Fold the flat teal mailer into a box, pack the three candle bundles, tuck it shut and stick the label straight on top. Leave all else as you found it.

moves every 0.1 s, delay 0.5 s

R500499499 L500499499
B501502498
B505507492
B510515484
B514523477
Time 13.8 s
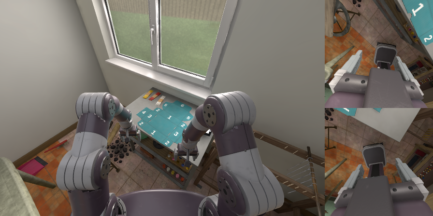C544 R533672321500600501600500500094e539551295 L452676354500600500600500500094e453563311

R497500501 B519530470
B524535463
B528541456
B531545451
B534549447
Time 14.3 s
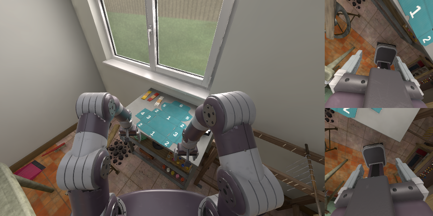C544 R532672322499600501600501500094e539551295 L452675354500600501600500500094e452563311

B536553443
B538556441
B539557439
B540556439
B539556439
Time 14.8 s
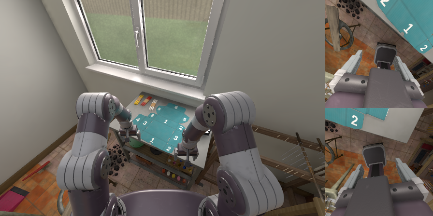C544 R533672322500600501600500500094e541551294 L452675354500600500600500500094e454563309

B538555441
B536552444
B534549447
B530545452
B527540458
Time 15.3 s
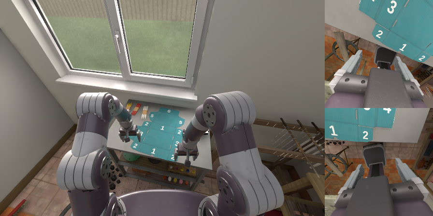C544 R533672322500600501600500500094e542551294 L453676354500600500600500500094e455563309

B524535463
B519528470
B514521477
B509514485
B504507493
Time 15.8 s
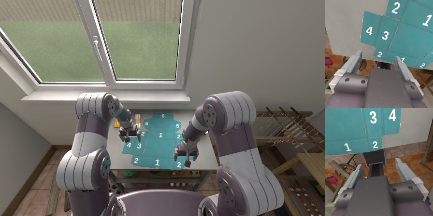C544 R533673321500600501600500500094e542551294 L453676353500600500600500500094e455563309

hold
hold
hold
hold
hold
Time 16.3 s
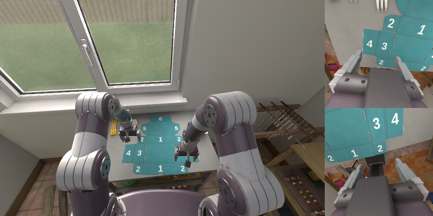C544 R534673321500600500600500500094e541551294 L453676353500600500600500500094e454563310

hold
hold
R504505510501500500460 L500504504500500500460
R507511522502500500460 L498510509500500500460
R509515534502500500460 L497516515500500500460
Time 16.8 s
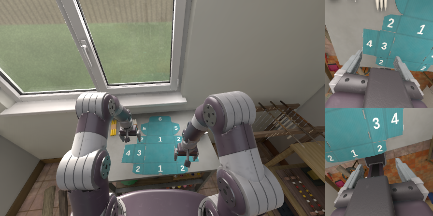C544 R533673321500600501600500500094e539551295 L452676354500600500600500500094e453563311

R511518541503500500460 L497519518500499500460
R512520543503500500460 L497519519501499500460
R512520542504499500460 L496519518501500500479
R512519542504499500500 L496519517
R512519543504500500473 L497520517
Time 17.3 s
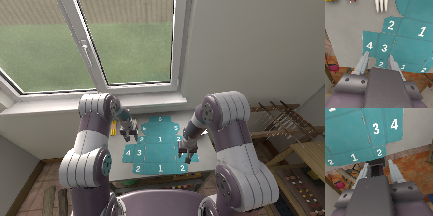C544 R535676328500600502600500500054e540554299 L452679357500600500600500500054e453566314

R512520543504500500500 L497521516
R512522542504500499500 L497523515501499500500
R511526539504500499500 L498524512
R510530534504500500500 L498525509
R507529525504499500500 L499521505
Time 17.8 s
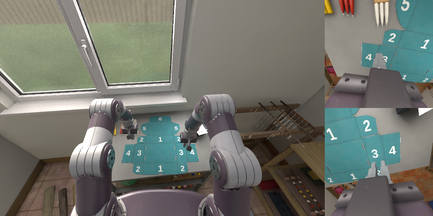C544 R541687352499600506600501501000e544567313 L450690367500600500600500500000e451578322

R505525516 L499516502
R503514507503500500500 L500508501
R501504502 L500502499
hold
R499498499500500500500
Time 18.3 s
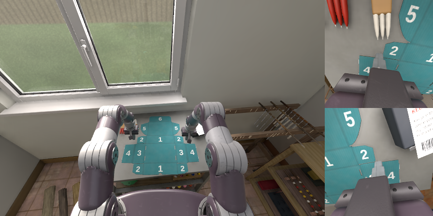C544 R547701372500599511600500501000e548585325 L449703374500600500600500501000e450592328

hold
hold
hold
hold
hold
